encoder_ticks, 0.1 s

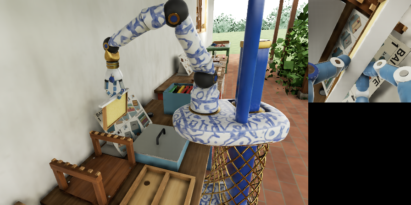R joints -46 31 -65 102 31 60 -5, 519 -30 355, 10 -4 -99, 91 -41 11, 13, tips 0 -22 148, 7 8 144, -7 9 143. Torso joints 595. Base. Camera 310 818 649, 1 -92 -38, -100 2 -8
1526,2398,1312,3214,2402,2735,1995,13,0,-22,148,7,8,144,-7,9,143,595,0,0,2048

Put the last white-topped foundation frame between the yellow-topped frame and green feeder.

1551,2353,1281,3273,2373,2718,1930,0,0,-7,142,2,1,139,-1,1,139,595,0,0,2048
